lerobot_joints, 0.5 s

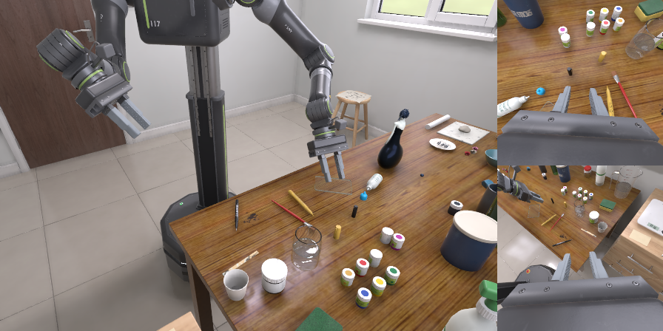R joints 48 -12 72 35 -100 -57, 599 88 336, 1 66 -75, 100 -3 -2, 36. L joints -22 45 98 17 -46 43, 367 560 106, 51 32 -80, 49 -87 -4, 36. Torso joints 846. Camera 1149 444 626, -83 -16 -54, -19 98 0
{"right_j1.pos": 48.5, "right_j2.pos": -11.9, "right_j3.pos": 71.6, "right_j4.pos": 35.3, "right_j5.pos": -99.9, "right_j6.pos": -56.9, "right_grip.pos": 33, "left_j1.pos": -21.6, "left_j2.pos": 45.0, "left_j3.pos": 98.2, "left_j4.pos": 16.8, "left_j5.pos": -45.7, "left_j6.pos": 43.2, "left_grip.pos": 32, "t1.pos": 845.9}

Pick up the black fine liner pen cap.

{"right_j1.pos": 55.3, "right_j2.pos": -9.2, "right_j3.pos": 55.3, "right_j4.pos": 51.9, "right_j5.pos": -99.4, "right_j6.pos": -90.6, "right_grip.pos": 33, "left_j1.pos": -18.3, "left_j2.pos": 40.3, "left_j3.pos": 85.5, "left_j4.pos": 4.0, "left_j5.pos": -33.1, "left_j6.pos": 53.3, "left_grip.pos": 32, "t1.pos": 845.9}
